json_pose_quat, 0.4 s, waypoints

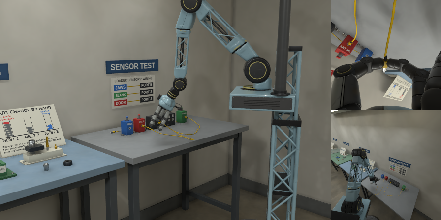R 649 -51 980, 56 -3 -83, -27 93 -23, 4, tips 0 -16 157, 30 124 158, 0 12 159, -30 119 162. Base. Camera 3 1891 1397, 28 -94 -17, -96 -29 0
{"arm": {"position": [0.649, -0.051, 0.980], "rotation": [0.286, -0.167, 0.941, -0.069], "gripper": 0.004, "thumb": [0.000, -0.016, 0.157], "index": [0.030, 0.124, 0.158], "middle": [0.000, 0.012, 0.159], "ring": [-0.030, 0.119, 0.162]}, "base": [0.000, 0.000, 0.000]}

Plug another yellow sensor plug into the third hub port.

{"arm": {"position": [0.638, -0.214, 0.963], "rotation": [0.264, 0.075, 0.961, -0.035], "gripper": 0.000, "thumb": [0.000, 0.001, 0.147], "index": [0.030, 0.127, 0.155], "middle": [0.000, -0.016, 0.141], "ring": [-0.030, 0.120, 0.161]}}
